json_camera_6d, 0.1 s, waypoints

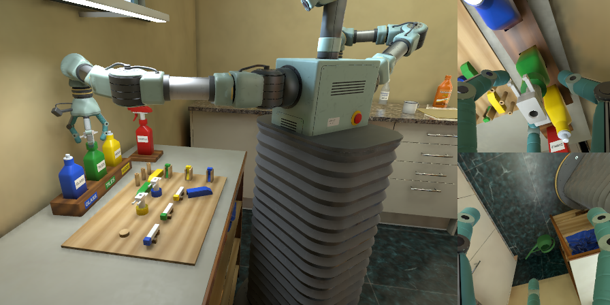R 488 -294 1290, -2 93 36, -86 17 -48, 142, tips 0 -82 147, 71 41 147, -71 41 147. L -481 -44 935, -2 93 37, -100 -4 5, 71, tips 0 44 147, 37 -22 146, -38 -21 146. Base. Camera 494, 2 -93 -36
{"right": {"position": [0.488, -0.294, 1.290], "rotation": [0.509, 0.321, -0.799, -0.861, 0.167, -0.481], "gripper": 0.142, "thumb": [0.000, -0.082, 0.147], "index": [0.071, 0.041, 0.147], "middle": [-0.071, 0.041, 0.147]}, "left": {"position": [-0.481, -0.044, 0.935], "rotation": [-0.065, 0.364, -0.929, -0.998, -0.044, 0.052], "gripper": 0.071, "thumb": [0.000, 0.044, 0.147], "index": [0.037, -0.022, 0.146], "middle": [-0.038, -0.021, 0.146]}, "base": [0.000, 0.000, 0.000]}

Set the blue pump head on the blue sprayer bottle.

{"right": {"position": [0.489, -0.294, 1.290], "rotation": [0.509, 0.322, -0.798, -0.861, 0.166, -0.481], "gripper": 0.142, "thumb": [0.000, -0.082, 0.147], "index": [0.071, 0.041, 0.147], "middle": [-0.071, 0.041, 0.147]}, "left": {"position": [-0.476, -0.082, 0.919], "rotation": [-0.069, 0.364, -0.929, -0.997, -0.046, 0.056], "gripper": 0.071, "thumb": [0.000, 0.043, 0.147], "index": [0.038, -0.022, 0.146], "middle": [-0.038, -0.021, 0.146]}, "base": [0.000, 0.000, 0.000]}
